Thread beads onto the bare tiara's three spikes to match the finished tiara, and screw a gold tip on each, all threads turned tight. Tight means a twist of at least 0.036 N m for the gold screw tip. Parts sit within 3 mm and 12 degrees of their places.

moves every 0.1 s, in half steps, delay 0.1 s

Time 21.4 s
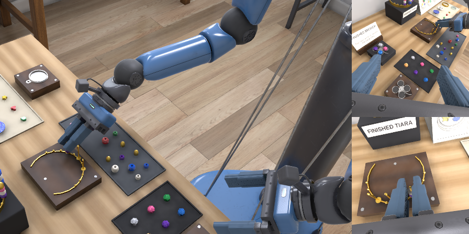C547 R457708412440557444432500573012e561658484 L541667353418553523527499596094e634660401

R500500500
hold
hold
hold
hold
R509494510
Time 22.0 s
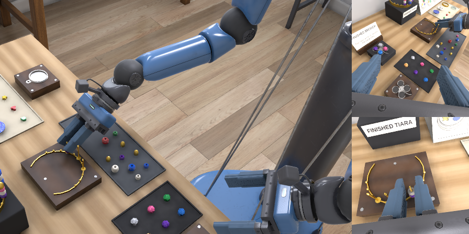C547 R457708412440557444432500573018e561658484 L541667353418553523527499596094e634660401

R519490524500500500504
R522492548
R515498568497502501500
R505510580
R494518580499504504500
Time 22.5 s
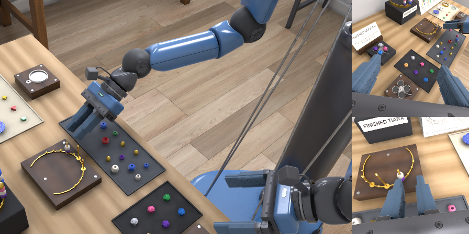C547 R461707424439557444432500574022e568659489 L541667353418553523527499596094e634660401

R491520571
R491516558499504502500
R493512546
R497508533
R498504518
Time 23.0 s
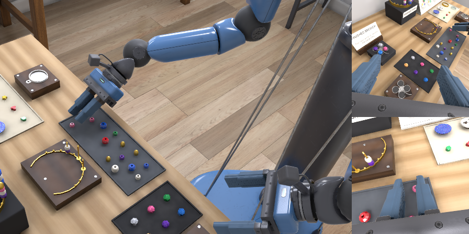C547 R459712441437555445434500575022e571660492 L541667353418553523527499596094e634660401

R499502508
R499500504
hold
hold
R494510492
R490518486
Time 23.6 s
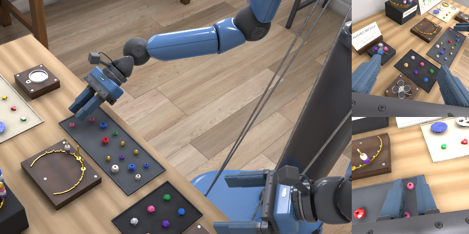C547 R459712443437555445434500575022e571660492 L541667353418553523527499596094e634660401

R488520485
R487520487
R491514490
R495506496
R498502499
